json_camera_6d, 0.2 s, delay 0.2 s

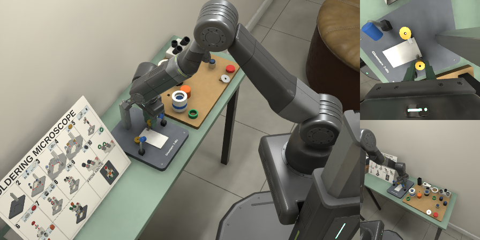R -106 5 1559, 0 64 77, -68 -56 47, 24. Base. Camera 1236, -1 -64 -77
{"arm": {"position": [-0.106, 0.005, 1.559], "rotation": [-0.734, 0.523, -0.434, -0.679, -0.563, 0.470], "gripper": 0.024}, "base": [0.000, 0.000, 0.000]}

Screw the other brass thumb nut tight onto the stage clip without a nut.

{"arm": {"position": [-0.106, 0.007, 1.562], "rotation": [-0.734, 0.522, -0.434, -0.679, -0.563, 0.471], "gripper": 0.017}, "base": [0.000, 0.000, 0.000]}
